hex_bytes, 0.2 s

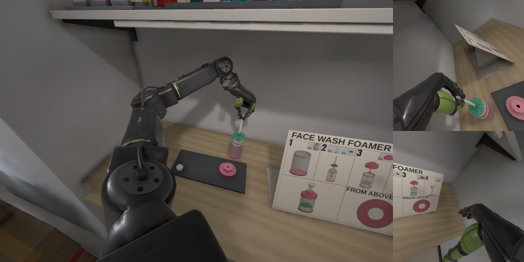R 537 227 15, 0 100 0, 88 0 47, 96, tips 15 -12 123, 21 106 124, 4 106 125, -13 107 122, -28 104 102. L 198 350 546, 3 100 0, -99 3 11, 0, tips 15 -39 125, 24 -51 125, 7 -54 125, -10 -41 61, -21 -40 55. Base. Head 62 38. Camera 585, 0 62 79, 100 0 0

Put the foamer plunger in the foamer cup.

80080080080080080000080080080080080080080080080080080080080080080080B80785B800800800FFF800800800800800800800800800800800800800800800800800800800800
